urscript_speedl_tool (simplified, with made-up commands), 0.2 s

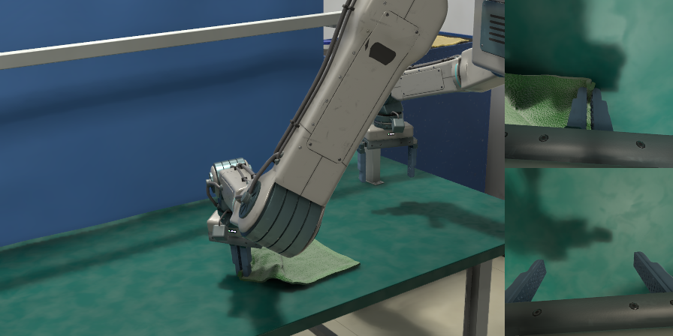R 296 580 1616, 0 100 0, -98 0 -18, 110. L -47 655 1295, 6 99 16, -92 -1 39, 5. Camera 671, -1 32 95, 100 4 0

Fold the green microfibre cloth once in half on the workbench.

right: speedl(in_tool([0.000, 0.000, 0.000, 0.00, 0.00, 0.00]), a=5)
right: rq_move(0)
left: speedl(in_tool([-0.005, -0.001, 0.001, 0.00, 0.00, 0.00]), a=5)
left: rq_move(242)
